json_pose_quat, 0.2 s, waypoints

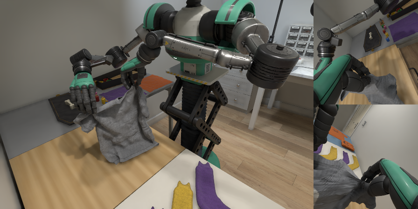R 566 -12 1014, 18 36 -92, 41 82 40, 0, tips 16 43 123, 21 57 126, 4 55 125, -12 50 122, -27 52 109. L 380 -10 1038, 2 -6 -100, -32 95 -6, 0, tips 16 -43 123, 22 -56 126, 4 -54 124, -12 -50 121, -28 -52 109. Base. Camera 770 536 1330, -59 -64 -50, -72 70 -5
{"right": {"position": [0.566, -0.012, 1.014], "rotation": [0.046, 0.227, 0.952, 0.199], "gripper": 0.000, "thumb": [0.016, 0.043, 0.123], "index": [0.021, 0.057, 0.126], "middle": [0.004, 0.055, 0.125], "ring": [-0.012, 0.050, 0.122], "little": [-0.027, 0.052, 0.109]}, "left": {"position": [0.380, -0.010, 1.038], "rotation": [0.006, -0.162, 0.986, -0.030], "gripper": 0.000, "thumb": [0.016, -0.043, 0.123], "index": [0.022, -0.056, 0.126], "middle": [0.004, -0.054, 0.124], "ring": [-0.012, -0.050, 0.121], "little": [-0.028, -0.052, 0.109]}, "base": [0.000, 0.000, 0.000]}

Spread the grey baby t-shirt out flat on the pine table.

{"right": {"position": [0.565, 0.030, 1.044], "rotation": [0.043, 0.222, 0.955, 0.194], "thumb": [0.017, 0.058, 0.117], "index": [0.020, 0.045, 0.121], "middle": [0.005, 0.051, 0.123], "little": [-0.027, 0.053, 0.109]}, "left": {"position": [0.379, 0.033, 1.068], "rotation": [0.008, -0.157, 0.987, -0.044], "thumb": [0.017, -0.058, 0.117], "index": [0.021, -0.045, 0.121], "middle": [0.005, -0.051, 0.123]}}
